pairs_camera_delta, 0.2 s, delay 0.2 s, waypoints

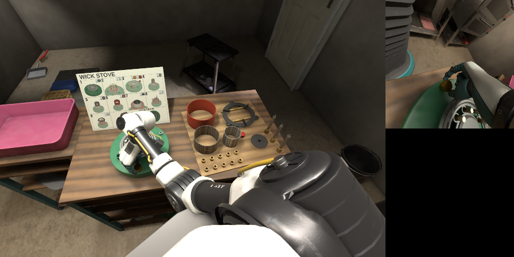R -238 162 756, 0 60 80, -65 61 -46, 4, tips 0 35 124, 30 63 125, 7 45 70, -10 42 62, -21 41 56. Base. Head -39 52. Camera 775, 0 -62 -78

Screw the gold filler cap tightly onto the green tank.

position x=+0 y=-2 z=+1 rotation rx=+0.2 ry=+0.1 rz=+0.3 grip=+13 thumb thumb_x=+6 thumb_y=-10 thumb_z=+0 index index_x=-7 index_y=+7 index_z=-1 middle middle_x=+0 middle_y=+0 middle_z=-1 ring ring_x=+0 ring_y=+0 ring_z=+0 little little_x=+0 little_y=+0 little_z=+0 | base forward=+0 left=+0 turn_left=+0.0 | head pan=+0.1 tilt=+0.0
